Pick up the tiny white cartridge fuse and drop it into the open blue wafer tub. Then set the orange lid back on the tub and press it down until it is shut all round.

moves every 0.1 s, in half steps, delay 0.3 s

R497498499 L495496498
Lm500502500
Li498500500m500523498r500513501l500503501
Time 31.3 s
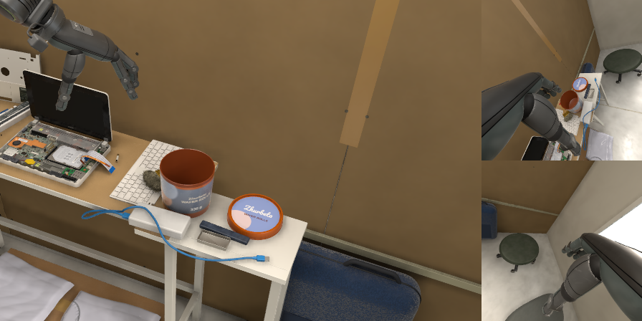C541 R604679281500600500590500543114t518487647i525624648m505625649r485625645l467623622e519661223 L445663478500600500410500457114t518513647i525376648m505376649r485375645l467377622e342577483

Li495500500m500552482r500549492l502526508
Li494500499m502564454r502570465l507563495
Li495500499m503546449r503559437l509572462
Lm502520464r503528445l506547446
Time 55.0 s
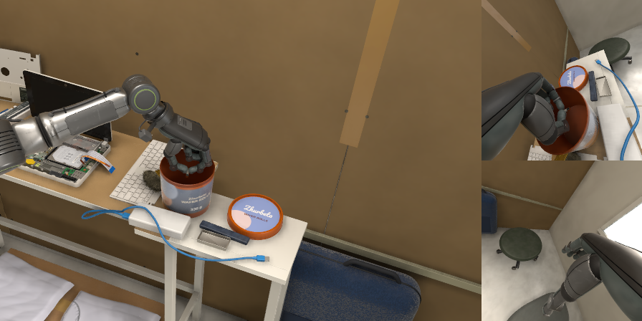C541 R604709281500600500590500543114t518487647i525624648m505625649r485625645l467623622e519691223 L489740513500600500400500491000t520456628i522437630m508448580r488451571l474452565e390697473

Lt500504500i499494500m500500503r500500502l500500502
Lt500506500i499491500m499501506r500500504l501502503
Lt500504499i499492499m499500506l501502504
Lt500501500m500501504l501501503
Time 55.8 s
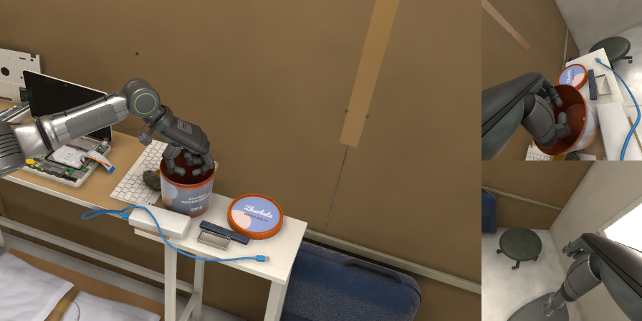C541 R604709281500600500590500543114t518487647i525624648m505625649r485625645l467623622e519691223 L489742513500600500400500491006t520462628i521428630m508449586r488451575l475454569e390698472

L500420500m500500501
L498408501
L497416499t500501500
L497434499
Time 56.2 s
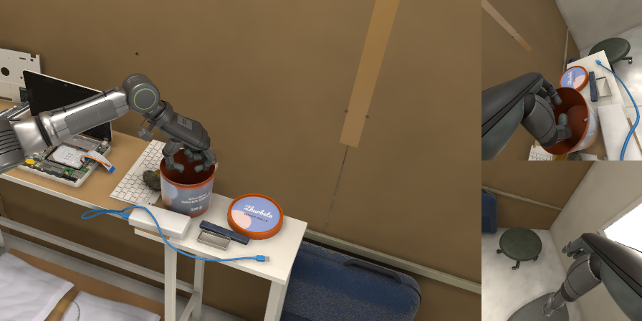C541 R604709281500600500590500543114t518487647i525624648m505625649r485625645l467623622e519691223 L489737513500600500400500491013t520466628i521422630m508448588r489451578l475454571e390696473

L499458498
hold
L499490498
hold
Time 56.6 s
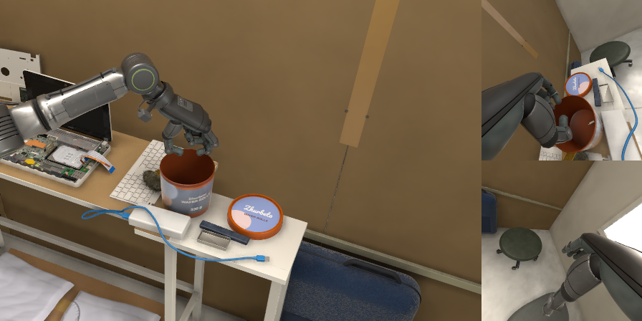C541 R604709281500600500590500543114t518487647i525624648m505625649r485625645l467623622e519691223 L489724513500600500400500491016t520468628i520420630m508449588r489452578l475454571e389691478

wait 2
Lt500506506i499490504m499499505r500500502
L497498499t500527516i498471508m498485526r499498518l500501505
Lt498552513i502443502m497446545r495472547l499491535
Lt497563494i504444495m498414535r495423551l493451553
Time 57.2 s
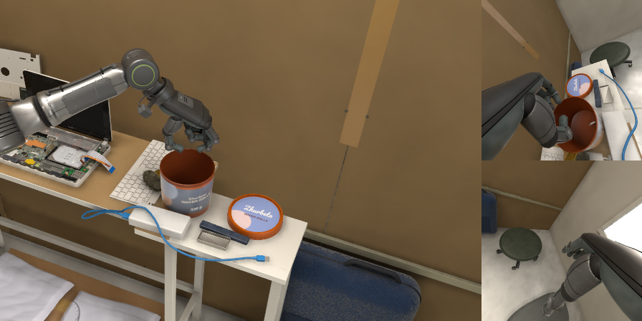C541 R604709281500600500590500543114t518487647i525624648m505625649r485625645l467623622e519691223 L489723513500600500400500491016t520468628i520420630m508449588r489452578l475454571e389689478

Lt497545486i506463491m499413509r496401525l486406528
Lt498525484i504479490r500428500l486407492
Lt500508492r503469490l494445474
Lt501503496m500494497r502486492l502483484
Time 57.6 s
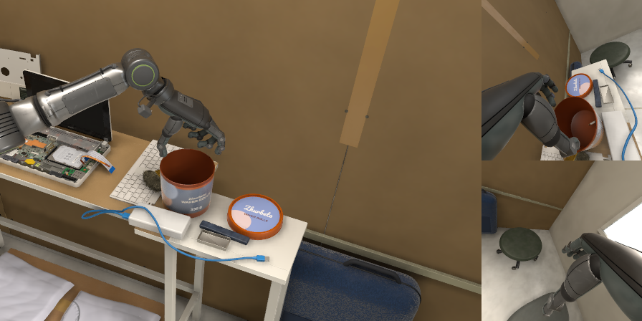C541 R604709281500600500590500543114t518487647i525624648m505625649r485625645l467623622e519691223 L489723513500600500400500491114t519518643i521366635m504400635r484425626l473445608e389689478

Lt501502497l503495494
Lr500494496
L507498497t500497501i500503503m500503503r500503503l501501501
L530498490500502500500t500494505i500506506m500506506r500506505l502505506
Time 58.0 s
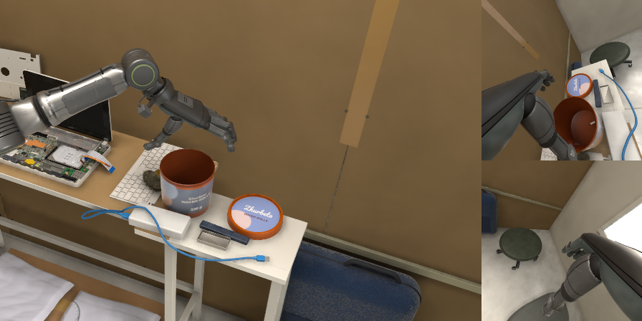C541 R604709281500600500590500543114t518487647i525624648m505625649r485625645l467623622e519691223 L489723513500600500400500491114t518543627i525346625m504346626r485351625l462352601e389689478

L562498482t500493508i500507507r500505505l502507509
L592498477500504500500t500496505m500505505r500504504l501502503
L613496470500506500500t500496505i500505505m500505505r500504504l501502503
L624496466502508499500t500498501i500501500m500501500r500504504l501502502
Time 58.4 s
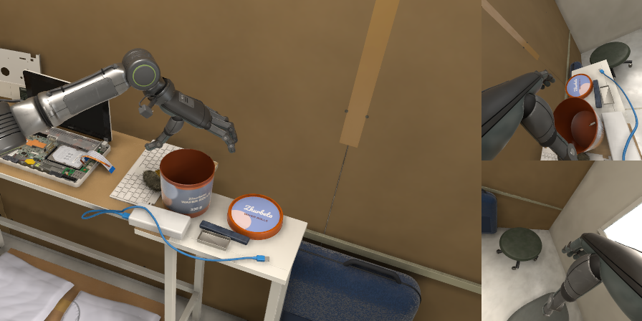C541 R604709281500600500590500543114t518487647i525624648m505625649r485625645l467623622e519691223 L491723512500600500400500491114t518541627i525348628m504348629r485348625l464353601e391690478

L630498464502508499500t500500499i500501501m500501501r500500501l500501501
L630502464502508499500t500498501i500502501m500502501r500501501l500502502
L624516466t500499500i500503502l500501501
L610542469502506499500t500501500i500501501m500501501r500502501l500499500
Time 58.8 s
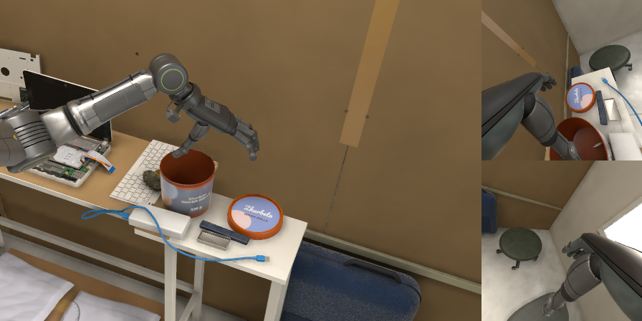C541 R604709281500600500590500543114t518487647i525624648m505625649r485625645l467623622e519691223 L507723509500600499400500494114t518535634i525354634m504354635r485354630l465357606e409691474

L587572476t500500501l501500500
L554596485502504499500t500498501i500501500m500501500
L523606493t500499501i500501500m500501500
L502600499t500499500i500502501
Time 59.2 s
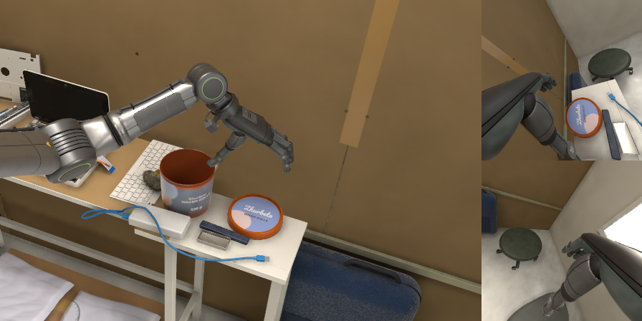C541 R604709281500600500590500543114t518487647i525624648m505625649r485625645l467623622e519691223 L528726504499600499400499498114t518534634i525356635m504355635r485354631l465358607e430689467

L490586502t500497502i500502502m500501501l500499499
L488564503
L490540502
L494522500t499502499i501498499m500499500
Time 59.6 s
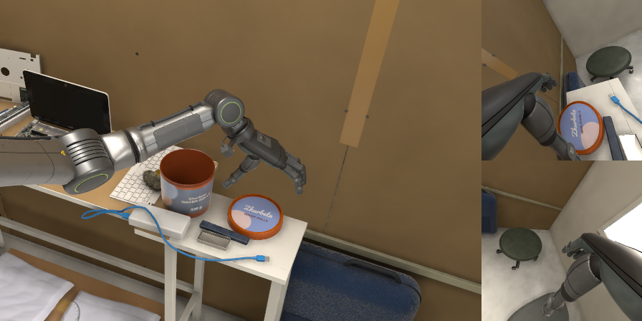C541 R604709281500600500590500543114t518487647i525624648m505625649r485625645l467623622e519691223 L535741502499600500400499500114t518533635i525357635m505356635r485355631l466360609e437691461

hold
hold
Lt500501499i500499499
L497498499
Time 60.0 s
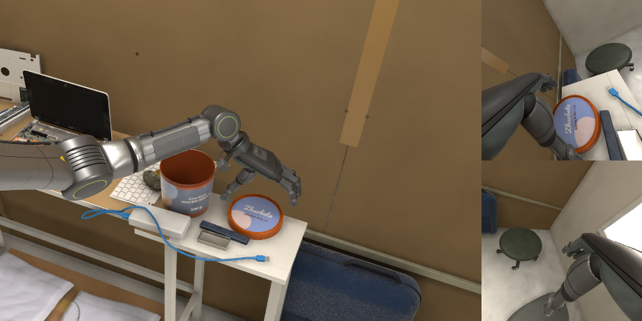C541 R604709281500600500590500543114t518487647i525624648m505625649r485625645l467623622e519691223 L534750502499600500400499499114t518531637i525358637m505357636r485355631l466359609e437693460

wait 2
L497518499
L497540499499500498500
L497558499
L497562499
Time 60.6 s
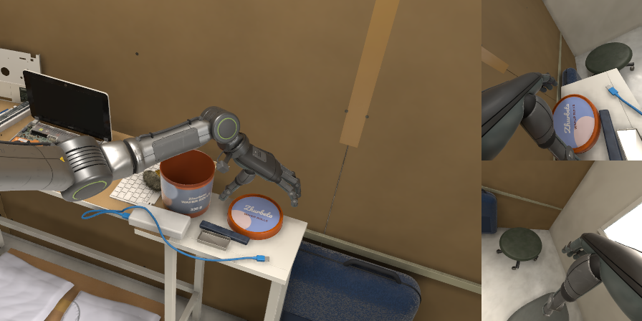C541 R604709281500600500590500543114t518487647i525624648m505625649r485625645l467623622e519691223 L534750502499600500400499499114t517533635i525356635m504356636r485355631l466359609e437693459

L496554500
L496540500
L497524499
hold
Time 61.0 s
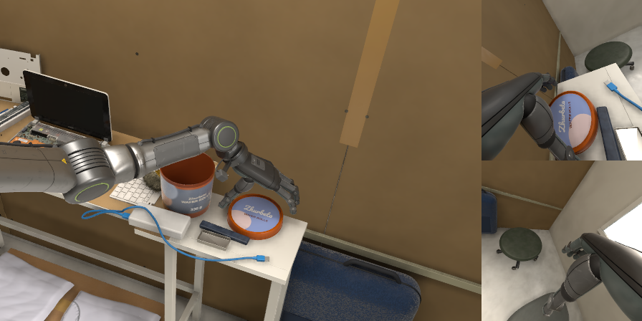C541 R604709281500600500590500543114t518487647i525624648m505625649r485625645l467623622e519691223 L534758502500600499400500499114t517533635i525356635m504356636r485355631l466359609e439693458

hold
Lt501498501i500501501m500502502r500501501l500502502
Lt501494503i500505504m500506504r500505504l500506505
Lt501491505i500508506m500509506r500508507l500509507
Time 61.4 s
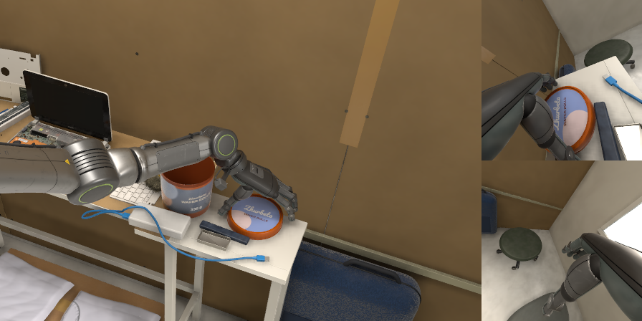C541 R604709281500600500590500543114t518487647i525624648m505625649r485625645l467623622e519691223 L534764502500600500400500499114t517533635i525356635m504356636r485355631l466359609e441692457

Lt501490506i500510507m500511507r500510508l500510508
Lt501492505i500511507m500511507r500511507l500509507
Lt500505498i500511507m500502501r500511506l501509507
Lt500506496i500502502r500504502l501502501
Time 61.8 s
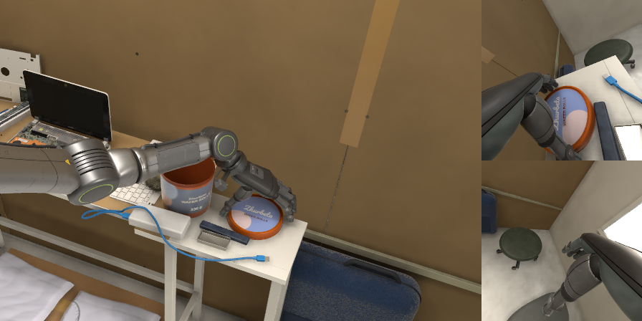C541 R604709281500600500590500543114t518487647i525624648m505625649r485625645l467623622e519691223 L534764502500600500400500499114t517528638i525361639m505361640r486359635l466365614e441693457

Lt500500498i500499498m500500499
Lt500496501i500496497m500501500
Lt500495502i500501500m500504502r500502501l499498499
Ll499499499
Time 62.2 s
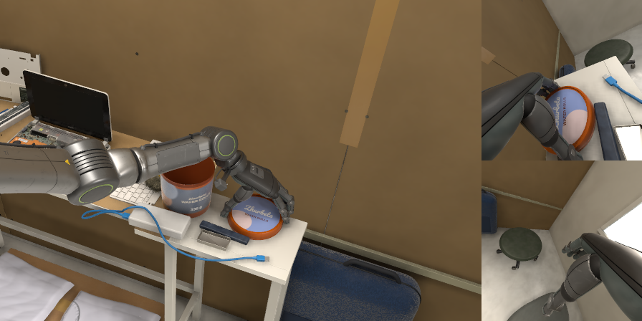C541 R604709281500600500590500543114t518487647i525624648m505625649r485625645l467623622e519691223 L534764502500600500400500499114t518529638i525369646m504367644r486372643l467376622e441693457

Li500504502r500503502
Lt500498501i500503502m500504502r500502501l500501501
Lt499497501i500503501
Lr500502501
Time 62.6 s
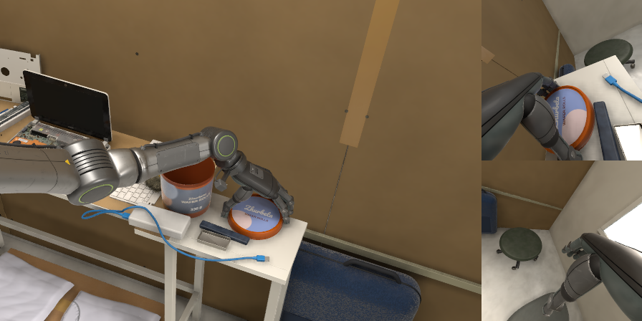C541 R604709281500600500590500543114t518487647i525624648m505625649r485625645l467623622e519691223 L534764502500600500400500499114t518525639i525368644m504367645r486372643l467376622e441693457

L495498498i500503501
hold
L496486500
L497464499
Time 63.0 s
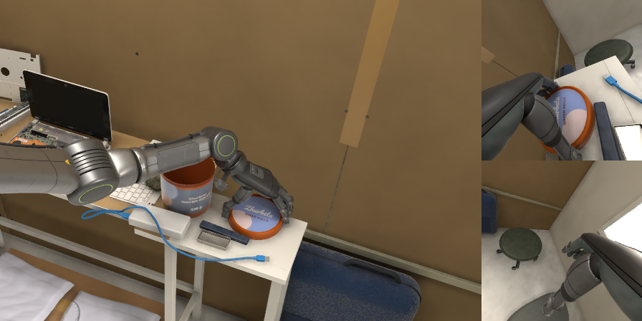C541 R604709281500600500590500543114t518487647i525624648m505625649r485625645l467623622e519691223 L534764502500600500400500499114t518524640i525370645m504368646r486374644l467377622e441693457

L499436498
L503406497500502500500
L505384496
L507366497500504500500t500497502i500504502m501504502l500501501
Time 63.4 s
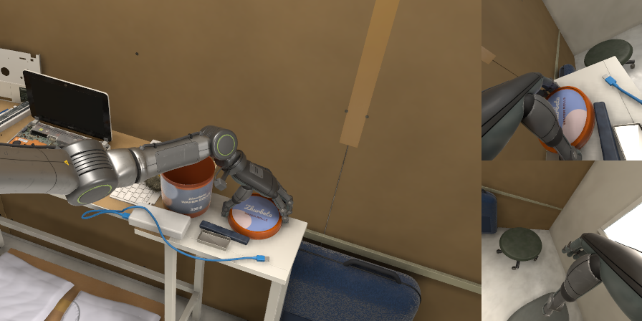C541 R604709281500600500590500543114t518487647i525624648m505625649r485625645l467623622e519691223 L533762502500600500400500499114t518523640i525370645m504369646r486375645l467377622e440693457

L499360498500504500500
L484358502500506500500
L452378510500506500500
L415412519498506501500
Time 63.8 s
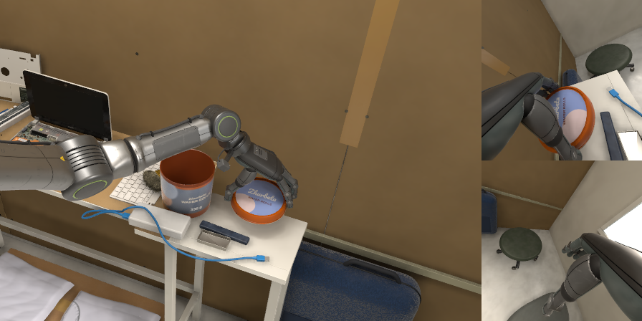C541 R604709281500600500590500543114t518487647i525624648m505625649r485625645l467623622e519691223 L535746502500600500400500500114t518523640i525371646m505370646r486375645l467377622e437692460

L382452527498506501500
L362484533
L357502535498504501500
L356510533498504501500
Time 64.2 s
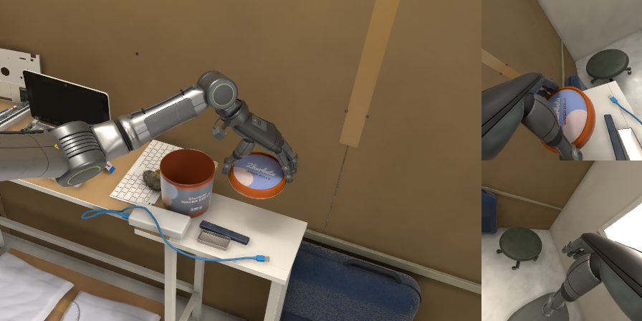C541 R604709281500600500590500543114t518487647i525624648m505625649r485625645l467623622e519691223 L529726503501600501400501503114t518523641i525372646m505371647r486375645l467379624e431689467

L366512532499504503500
L380512528499504503500
L406510522498504501500
L431506515
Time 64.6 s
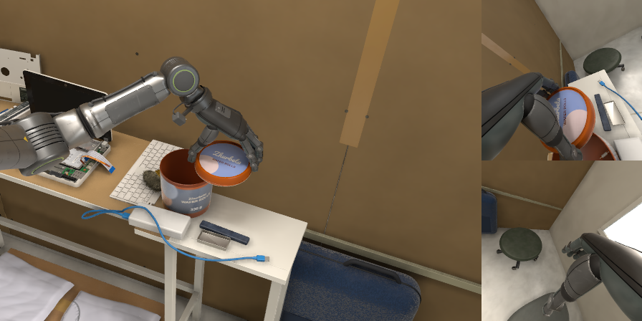C541 R604709281500600500590500543114t518487647i525624648m505625649r485625645l467623622e519691223 L508725508501600501400501506114t518523641i525372646m505371648r486375645l467379624e410691474

L456504509t500495502i500504502m499504501l499500500
L474502504
hold
L494498500
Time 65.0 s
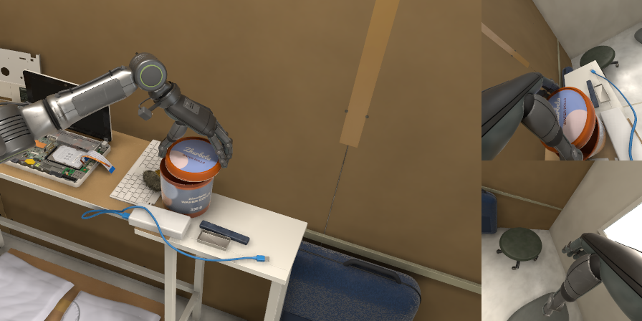C541 R604709281500600500590500543114t518487647i525624648m505625649r485625645l467623622e519691223 L491726512500600500400500508114t518523641i525372646m505371648r486375645l467379624e393690478

hold
hold
L506502500501500508500
L513504499501500514500
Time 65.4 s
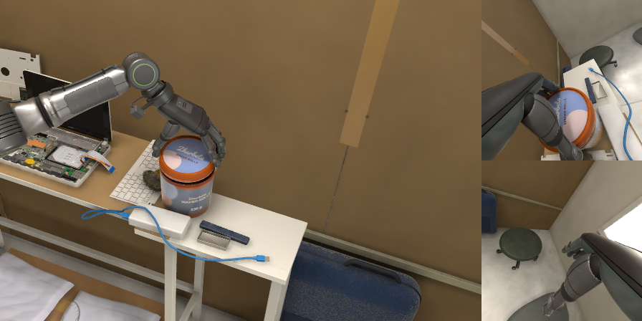C541 R604709281500600500590500543114t518487647i525624648m505625649r485625645l467623622e519691223 L488727513500600500400500508114t518521642i526372647m504372648r486375645l467381625e390689478

L516508498502500521500
L512510497504500520500
L507514497501500514500
L501516497501500508500
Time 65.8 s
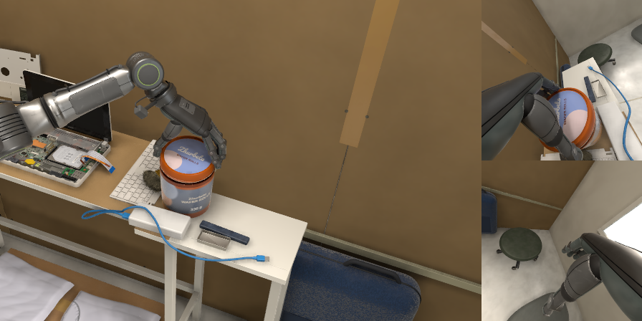C541 R604709281500600500590500543114t518487647i525624648m505625649r485625645l467623622e519691223 L489728513496600500400496508114t518521642i525372647m504372648r486375645l467381625e393689478

L495514498
L491508499
L487504501
L486500501t498496501i500506502
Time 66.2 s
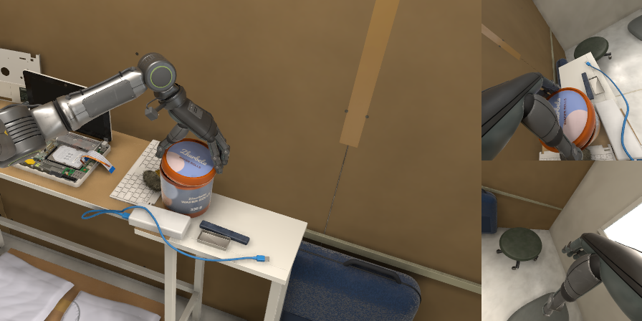C541 R604709281500600500590500543114t518487647i525624648m505625649r485625645l467623622e519691223 L490730513488599501401488508114t519521642i525372647m504372648r486375645l467381625e400690477

L486504501500500494500
L487508501499500487500
L488516498499500481500
L491518499498500479500
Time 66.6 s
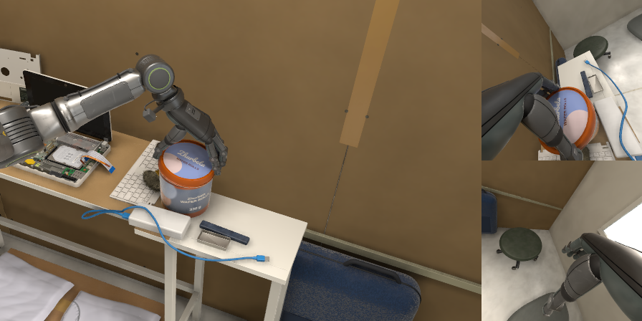C541 R604709281500600500590500543114t518487647i525624648m505625649r485625645l467623622e519691223 L489731513488599501401488508114t518522642i526371647m504371648r486375645l467381625e399691477

L493516498
L497512499t499496501i499505501m501504500l500499499
L500508500500500496500t500498501i500502501m500502501
Lt500499500i500501500m500501500r500500499l500499500
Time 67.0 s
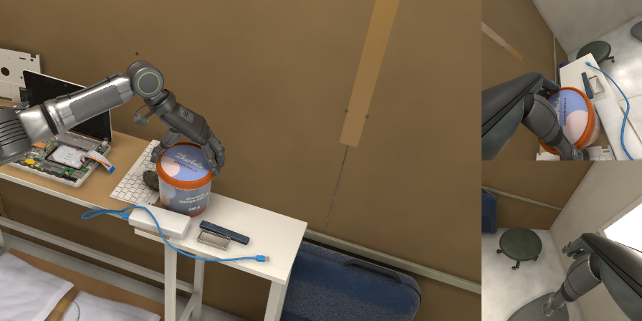C541 R604709281500600500590500543114t518487647i525624648m505625649r485625645l467623622e519691223 L488734513497600500400497508114t518524641i526370646m504369648r485374645l467381625e393692476

Lt500499500i500501500m500501500r500499500
Lt499500499i500501500m500500499r500499499l499497498
Li500499499m500499499r500498499l500498499
Lt501501499i500494497m500497498r500497498l500497499
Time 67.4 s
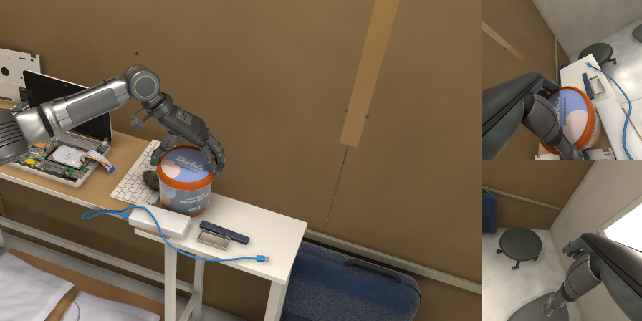C541 R604709281500600500590500543114t518487647i525624648m505625649r485625645l467623622e519691223 L488735513500600500400500508114t519526640i526368645m504368647r485374644l467382625e391693476

Lt502505496i500492493m500493494r500491495l500493496
L497500499t500509494i499488488m500491492r500490493l501493495
Lt498506495i499494492l500487491
Lt498501499i499496497r500493495l500489492
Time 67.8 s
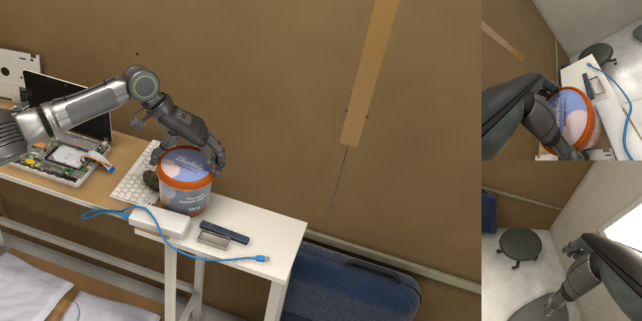C541 R604709281500600500590500543114t518487647i525624648m505625649r485625645l467623622e519691223 L488735513500600500400500508114t519528639i526367645m504366646r485371643l467379623e391693476

Lt499496502i500501502
Lt500497502m501500500l499495496
Lt500497501r500499499l499495496
L499494498l499495496
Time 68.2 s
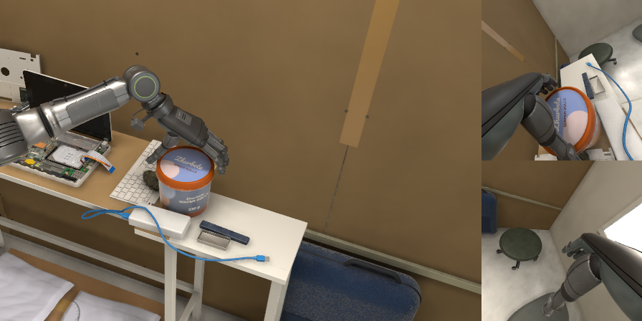C541 R604709281500600500590500543114t518487647i525624648m505625649r485625645l467623622e519691223 L488735513500600500400500508114t518534635i525358636m504358638r485360635l468368616e391693476

L497480499
L497464499t501499501i500502502m500502502r500502501l500503503
L496456500t501496503i500505504m500506504r500505504l500507506
L497458497t500492505i500508506m500509506r500508506l500510508
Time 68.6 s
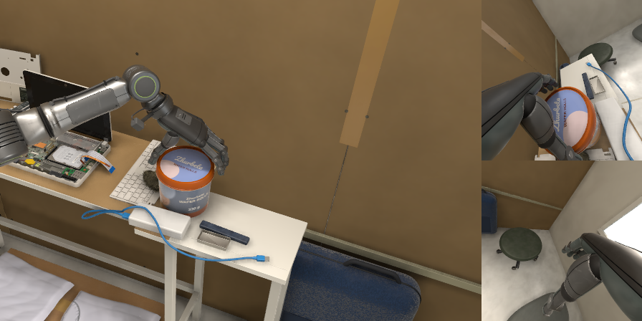C541 R604709281500600500590500543114t518487647i525624648m505625649r485625645l467623622e519691223 L488735513499600500400499508114t517529637i525359638m505358638r485358634l467363612e391693476

L497470497t500489507i500510507m500511507r500510507l500510507
Li500511507m500511507r500511507l500510506
Li500512506m500511505r500511505l500507504
Lt500495502m500511502r500511503l500503502
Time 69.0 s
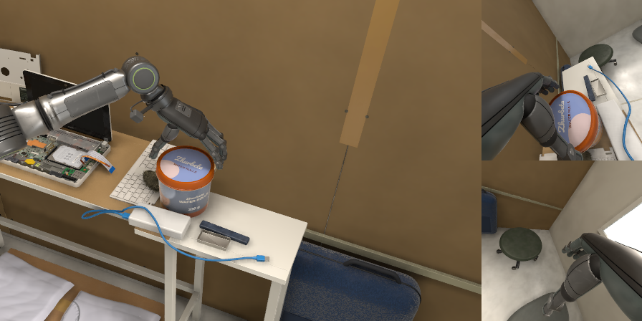C541 R604709281500600500590500543114t518487647i525624648m505625649r485625645l467623622e519691223 L488729513500600500400500508114t518524641i525365643m505365643r485364639l466371618e390690478

Lt500493503i500506502m500505501r500505501
Lt500491503i500503500m500504500r500504500
Lt500498500i500503500m500501500l500503501
Lt500498500i500504500m500502500
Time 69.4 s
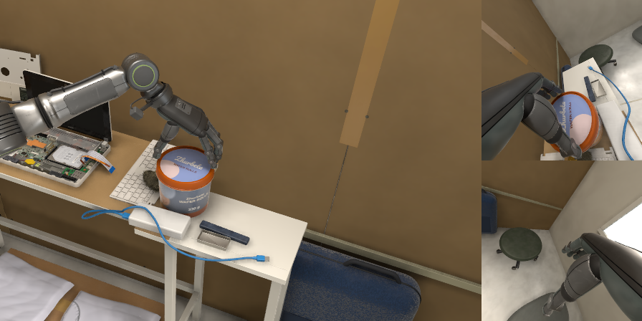C541 R604709281500600500590500543114t518487647i525624648m505625649r485625645l467623622e519691223 L488728513499600500400499508114t518516645i525378649m505379649r485378645l466378623e390690478

L497500499t500501500i500500499l500501500
L496510500t500497501i500499500l500497499
L494520500499500498500l500500501
L494528502
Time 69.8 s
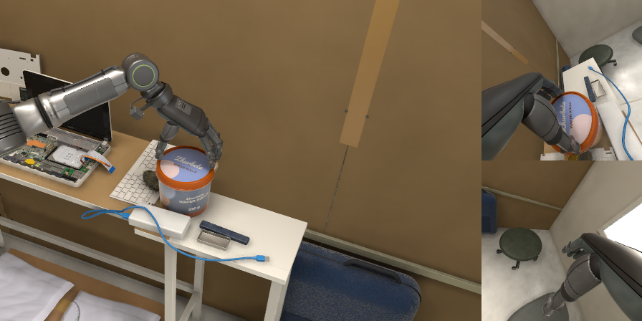C541 R604709281500600500590500543114t518487647i525624648m505625649r485625645l467623622e519691223 L488728513499600500400499508111t518511647i525383649m505381649r485381645l467381624e390690478

L496528501t500499500
L496530501
L496534500
Lm499499501
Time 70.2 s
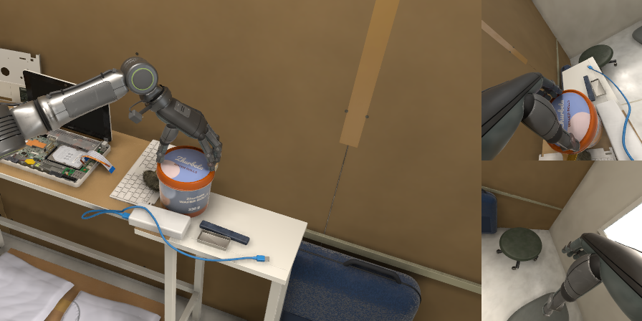C541 R604709281500600500590500543114t518487647i525624648m505625649r485625645l467623622e519691223 L487730513501600500400501509109t518508648i525381649m505381649r485381645l466381625e390691478

L494534502t501497501
L494536502t501496501
L493536503t501495502
Lt501494502m499497502
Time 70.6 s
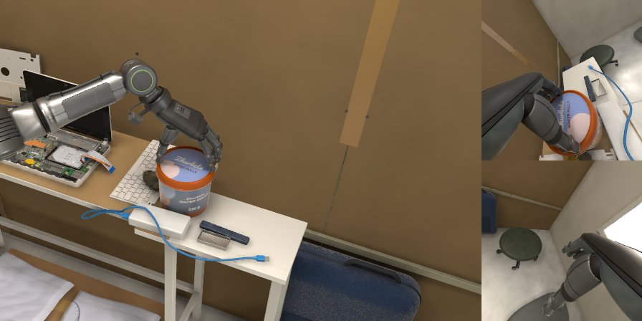C541 R604709281500600500590500543114t518487647i525624648m505625649r485625645l467623622e519691224 L488731513502600501400502508110t517510647i525381649m505383648r485381645l466381625e390691477

hold
Lt502493501m499496502
Lm499496502
Lt502493501
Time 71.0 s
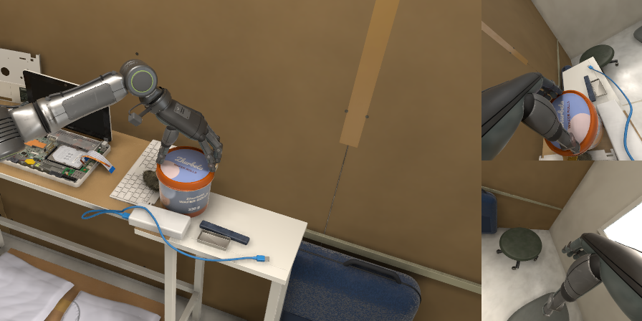C541 R604709281500600500590500543114t518487647i525624648m505625649r485625645l467623622e519691224 L488731513502600501400502509110t517510648i525381649m505383648r485381645l466381625e390691477

Lt502492501m499496502
L494532502t502493502i500499500m499494502r500498500l500499499
L494510502496498506500t502495502i500497500m499491502r500496500l500497499
L494484502495498509500t502493502i500499500m499494502r500499500l500499500
L490450496t502498501i500498499m499490501r500497500l501499500
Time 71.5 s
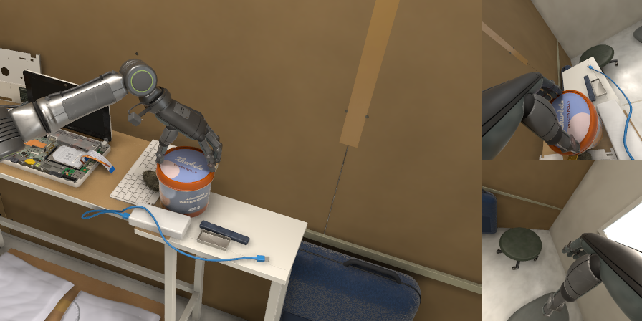C541 R604709281500600500590500543114t518487647i525624648m505625649r485625645l467623622e519691224 L488731513502600501400502509110t518510647i525381649m505382648r485381645l466381625e390691477

L485416484t501505499i500495498m499488499r500495499l500496498
L473390470t500512496i500492496m500492496r500492497l500492495
L464390458t499511495m501498496l500495497
L463408456t499508497m501502498l500496497
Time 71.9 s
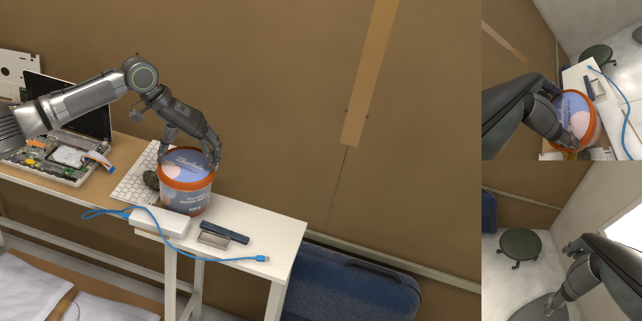C541 R604709281500600500590500543114t518487647i525624648m505625649r485625645l467623622e519691224 L487729513499600499400499508109t519504649i525379649m504375651r485378645l467380624e390690478

L470428462
L478448472i500499500m500501500r500499500l499497498
L484464481l500498498
L489478487
